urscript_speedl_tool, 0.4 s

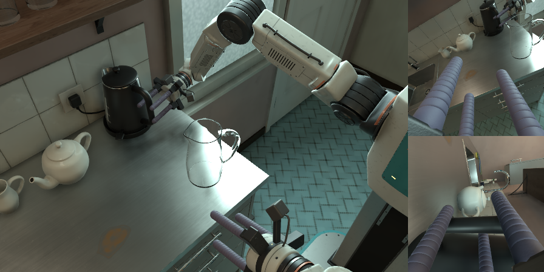R -180 828 891, -62 12 -78, 41 -80 -44, 66. L 42 619 346, -59 38 71, 80 19 56, 60. Camera 963, 0 73 68, 100 0 0

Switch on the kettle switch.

speedl(in_tool([-0.007, 0.036, -0.122, 0.08, -0.06, -0.07]), a=5) # right
rq_move(130) # right
speedl(in_tool([0.000, 0.001, -0.001, 0.00, 0.00, 0.00]), a=5) # left
rq_move(123) # left
